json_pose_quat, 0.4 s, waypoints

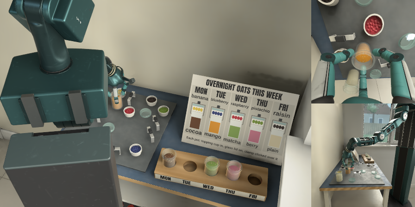R 647 -70 877, 0 0 -100, -53 85 0, 52, tips 0 -34 152, 30 17 152, -29 17 152. Base. Camera -588 -162 2012, 71 -5 -70, -9 -100 -2
{"arm": {"position": [0.647, -0.070, 0.877], "rotation": [0.000, -0.277, 0.961, 0.000], "gripper": 0.052, "thumb": [0.000, -0.034, 0.152], "index": [0.030, 0.017, 0.152], "middle": [-0.029, 0.017, 0.152]}, "base": [0.000, 0.000, 0.000]}

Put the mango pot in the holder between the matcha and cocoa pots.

{"arm": {"position": [0.646, -0.070, 0.878], "rotation": [0.001, -0.272, 0.962, 0.000], "gripper": 0.032, "thumb": [0.000, -0.019, 0.147], "index": [0.011, 0.007, 0.145], "middle": [-0.011, 0.006, 0.145]}}
